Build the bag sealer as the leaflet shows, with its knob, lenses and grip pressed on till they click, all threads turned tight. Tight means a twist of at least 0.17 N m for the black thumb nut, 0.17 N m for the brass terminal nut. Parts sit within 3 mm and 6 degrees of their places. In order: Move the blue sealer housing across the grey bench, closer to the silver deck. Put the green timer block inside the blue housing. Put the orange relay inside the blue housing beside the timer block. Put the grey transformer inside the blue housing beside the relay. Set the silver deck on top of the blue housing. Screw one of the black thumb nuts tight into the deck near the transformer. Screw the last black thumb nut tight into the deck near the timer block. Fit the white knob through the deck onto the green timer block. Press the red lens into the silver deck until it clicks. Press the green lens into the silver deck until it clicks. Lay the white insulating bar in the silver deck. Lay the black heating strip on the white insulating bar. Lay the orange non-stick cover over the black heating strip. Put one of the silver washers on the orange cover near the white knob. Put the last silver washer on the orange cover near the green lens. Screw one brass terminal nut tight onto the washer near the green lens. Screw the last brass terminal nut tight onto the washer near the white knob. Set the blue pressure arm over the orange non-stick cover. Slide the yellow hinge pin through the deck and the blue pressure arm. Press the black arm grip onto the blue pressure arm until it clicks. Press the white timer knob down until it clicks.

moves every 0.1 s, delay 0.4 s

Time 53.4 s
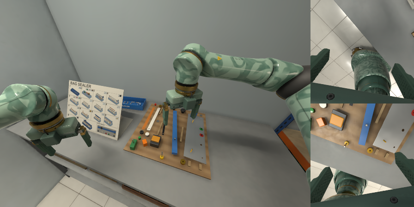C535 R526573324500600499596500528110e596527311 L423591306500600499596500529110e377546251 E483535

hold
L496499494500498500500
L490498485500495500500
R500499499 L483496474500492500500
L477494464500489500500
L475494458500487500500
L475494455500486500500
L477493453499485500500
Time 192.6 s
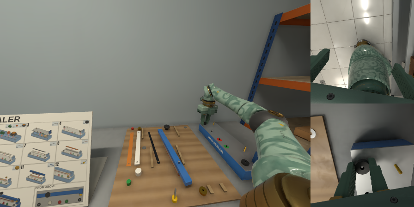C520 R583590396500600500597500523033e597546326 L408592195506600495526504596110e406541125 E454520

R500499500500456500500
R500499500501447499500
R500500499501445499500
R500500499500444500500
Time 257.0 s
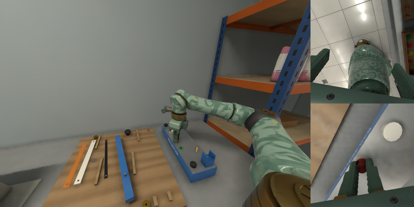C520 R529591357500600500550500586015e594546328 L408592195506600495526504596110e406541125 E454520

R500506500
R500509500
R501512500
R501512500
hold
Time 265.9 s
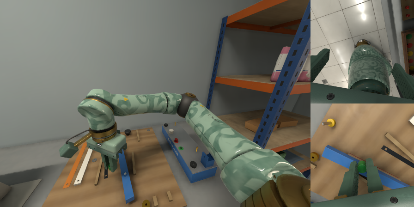C520 R470580315499600500406499533015e539534342 L408592195506600495526503597110e406541125 E454520

R544494521500482499500
R544495521500481499500
R544495521500481499500
R545495521501482500500
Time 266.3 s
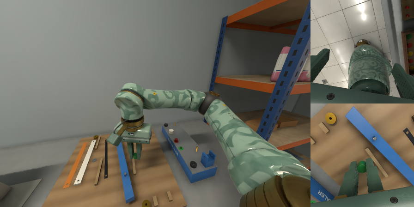C520 R489577323500600500400500506015e560534341 L408592195506600495526503597110e406541125 E454520

R547496522501482500500
R548498523501482499500
R546502522500483499500
R539514518500487499500
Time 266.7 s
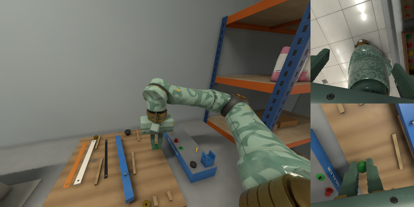C520 R508575332500600499402500479015e580536335 L408592195506600495526503597110e406541125 E454520

R530526514500492499500
R516528508
R506523503
R501512501501500500500
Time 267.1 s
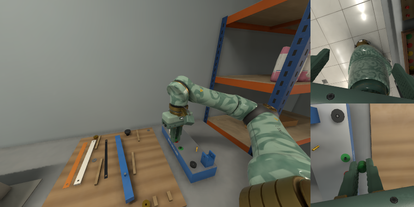C520 R527576341499600499411499455015e596544326 L408592195506600495526503597110e406541125 E454520

hold
hold
hold
R498502502
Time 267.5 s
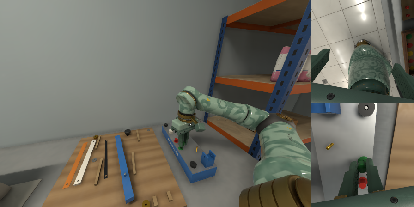C520 R533587343500600499413500450015e600548323 L408592195506600495526503597110e406541125 E454520

R496505505
R497506504
R499504501
R500503499
R501504500
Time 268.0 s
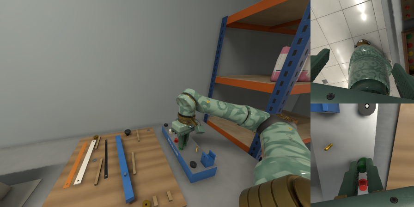C520 R533588344500600500413500450015e599547324 L408592195506600495526504597110e406541125 E454520

R501504500
R500504500
hold
hold
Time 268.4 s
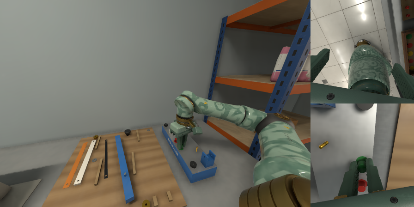C520 R532590345500600500413500450015e600548324 L408592195506600495526503596110e406541125 E454520

hold
hold
R501503500
R501507500
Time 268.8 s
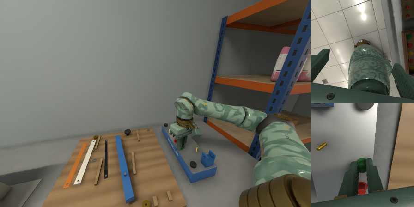C520 R532591345500600500413500450015e600548324 L408592195506600495526504597110e406541125 E454520

R501510500
R501513500
hold
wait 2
R501508500
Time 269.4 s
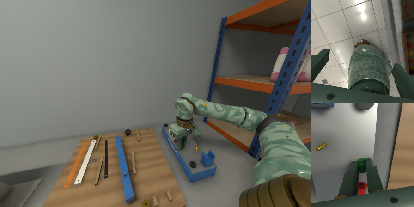C520 R532592346499600501413500450015e600548324 L408592195506600495526503597110e406541126 E454520

R501504500
R501501500
R501498500
hold
R500497500
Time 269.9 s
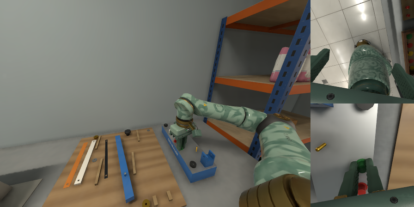C520 R532591345500600500413500450015e600548324 L408592195506600495526503597110e406541126 E454520

hold
hold
R500497500500500500510
hold
hold
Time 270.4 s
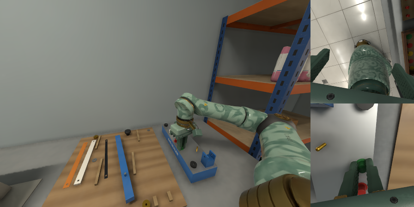C520 R532591345500600500413500450015e600548323 L408592195506600495526504596110e406541125 E454520

R501500500
R501494500
R501483499
R497472498500499500500
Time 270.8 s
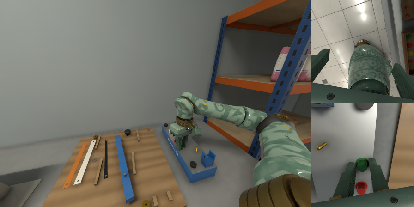C520 R532591345500600500413500450025e600548324 L408592195506600495526503597110e406541125 E454520

R491464497500497500500
R484469497500493500500
R479482496500487499500
R477493495500483499500
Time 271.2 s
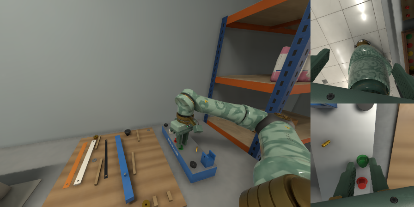C520 R532584345500600500413500450025e598546324 L408592195506600495526504597110e406541125 E454520

R476499495500482500500e482487510 Le501500500
R475500495500482501500
R475500495500482501500
R475501495500482500500
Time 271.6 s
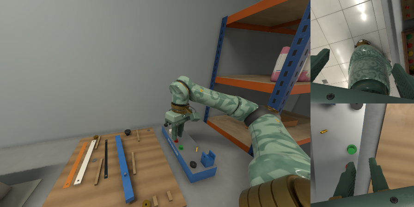C520 R523575343501600500423500436025e590541330 L408592195506600495526504596110e406541125 E454520

R476501495500482500500
R477501495500482500500
R478502496500482501500
R479502496500482501500
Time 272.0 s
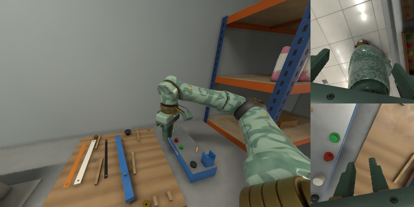C520 R512575342501600500444500417025e582536335 L408592195506600495526504596110e406540125 E454520

R479502496500482500500
R479502496500482500503
R479503496500482501500
R479502496500482501500
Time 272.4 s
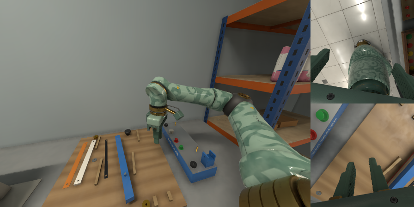C520 R503576340500600500469500405025e573533338 L408592195506600495526504596110e406540125 E454520

R480502496500482500500
R480502495500482500500
R479502495500482501500
R479502496501482501500
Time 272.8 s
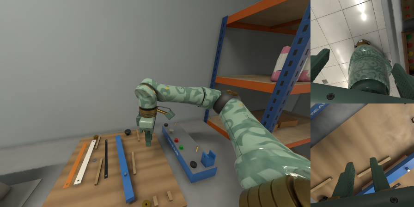C520 R493577338500600500496500400028e564531340 L408592195506600495526504596110e406540125 E454520

R480502496501482500500
R484502497500486500500
R492501498
hold
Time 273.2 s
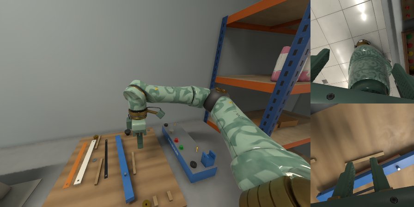C520 R484578337500600500523500403028e555530341 L408592195506600495526504596110e406540125 E454520

R501499500500500501500
hold
R496500499500496500500
R487501497500489500500
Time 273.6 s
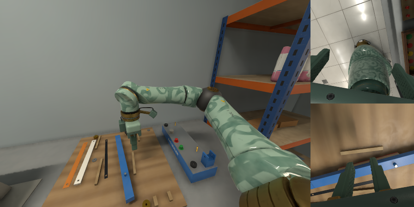C520 R480579336501600500535500406028e551529341 L408592195506600495526504596110e406540125 E454520

R481502496500483500500
R479503496500482500500
R479502496500482500500
R479502495500482500500
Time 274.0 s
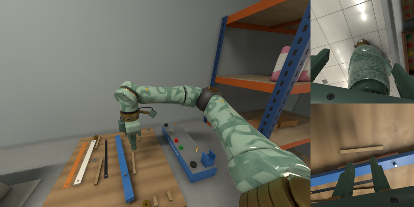C520 R477579336500600500542500409028e548529341 L408592195506600495526504597110e406540125 E454520

R479502495500482501500
R480502496501482501500
R480502496501482500503
R479502495500482500500
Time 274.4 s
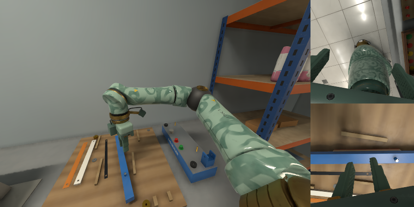C520 R468581334501600499566499424028e539528341 L408592195506600495526504597110e406540125 E454520

R479502495500482501500
R480502496500482501500
R480502496500482500500
R479502496500482500500
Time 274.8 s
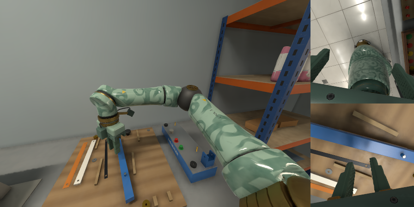C520 R458582332501600500584499445031e530527339 L408592195506600495526504596110e406540125 E454520

R479502496500482500500
R480502496500482501500
R480503495500482501500
R479503496501482500500
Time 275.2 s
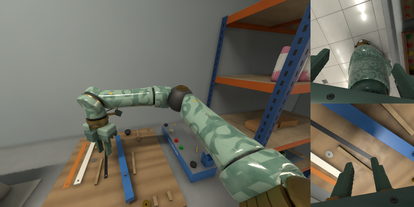C520 R449583331501600500595499470031e521527336 L408592195506600495526504596110e406540125 E454520

R479502496501482500500
R480501495500482501500
R479504495500483501500
R477508496500485500500
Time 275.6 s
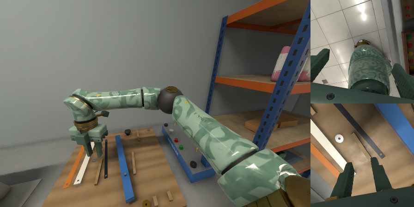C520 R440584329501600500600499498031e512527332 L408592195506600495526504596110e406540125 E454520

R480513496500490500500
R488518497
R495516499
hold
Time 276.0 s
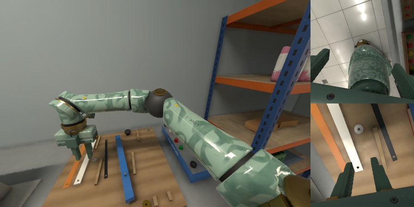C520 R430587328501600499597499523031e502529327 L408592195506600495526504597110e406540125 E454520

R500501500
hold
hold
R500507500
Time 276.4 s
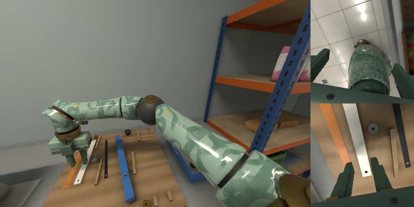C520 R427593327501600499596500526031e499532325 L408592195506600495526504596110e406540125 E454520

R500515501
R501520501
R501520501
R501516500
R501510500
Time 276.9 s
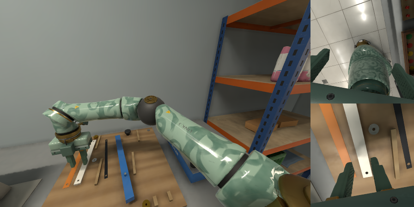C520 R427595327500600500597500526031e498535325 L408592195506600495526503597110e406540125 E454520

hold
hold
R500499500500500500469
hold
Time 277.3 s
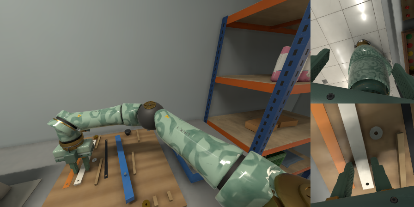C520 R427603327500600500597500526031e498538326 L408592195506600495526504596110e406540125 E454520

hold
hold
hold
R500494499
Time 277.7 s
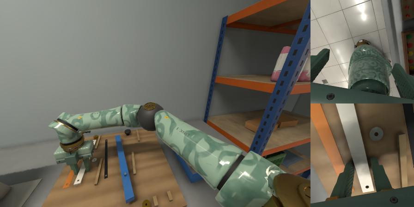C520 R427603328500600500597500526022e498539326 L408592195506600495526504597110e406540125 E454520

R500486499
R501476500
R501469500
R501464500
R500465499
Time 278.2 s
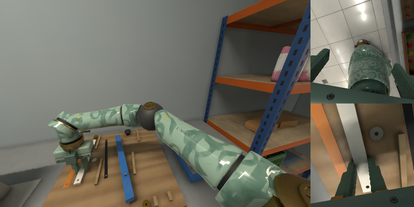C520 R427601327500600499597500526021e498537326 L408592195506600495526504596110e406540125 E454520

R500472499
R501481499
R501491500
hold
